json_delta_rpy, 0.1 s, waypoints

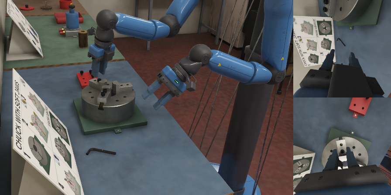R 613 -38 170, 12 -18 -98, -83 -56 1, 28. L 473 217 168, 72 0 -70, -69 14 -71, 48. Base. Camera 783 1073 685, -28 -83 -49, -96 29 6

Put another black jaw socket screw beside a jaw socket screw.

{"right": {"position": {"x": -4.0, "y": -88.9, "z": -25.6}, "rotation": {"roll": 4.5, "pitch": 1.3, "yaw": -9.4}, "grip": 0.36}, "left": {"position": {"x": 0.3, "y": -0.4, "z": 0.1}, "rotation": {"roll": 0.1, "pitch": 0.0, "yaw": -0.2}}, "base": {"forward": -0.1, "left": 0.1, "turn_left": 0.0}}
